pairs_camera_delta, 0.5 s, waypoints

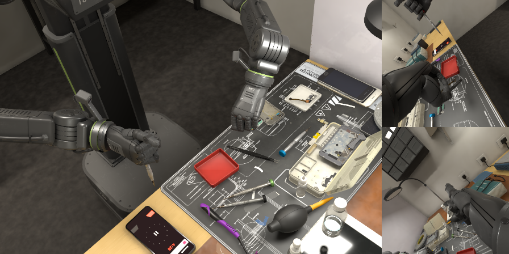R -41 10 718, 94 -30 18, 34 69 -64, 0, tips 46 84 65, 19 39 47, 4 38 45, -11 35 39, -24 37 53. L 124 1 920, 8 69 72, 55 -64 54, 0, tips 15 -33 90, 16 -43 92, 5 -37 58, -8 -35 51, -18 -34 46. Base. Camera 763, -11 -65 -75

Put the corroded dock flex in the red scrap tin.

R: position x=+0 y=+0 z=+0 rotation rx=-0.1 ry=-0.1 rz=+0.0 thumb thumb_x=+0 thumb_y=+0 thumb_z=+0 index index_x=+1 index_y=+2 index_z=+0 middle middle_x=+0 middle_y=+2 middle_z=+0 ring ring_x=+0 ring_y=+1 ring_z=-1 little little_x=+0 little_y=+1 little_z=+0 | L: position x=-73 y=+72 z=-38 rotation rx=-3.8 ry=-1.6 rz=+1.5 thumb thumb_x=+0 thumb_y=-3 thumb_z=-2 index index_x=+1 index_y=+3 index_z=-2 middle middle_x=+0 middle_y=+0 middle_z=+0 ring ring_x=+0 ring_y=+0 ring_z=+0 little little_x=+0 little_y=+0 little_z=+0 | base forward=+0 left=+0 turn_left=+0.0
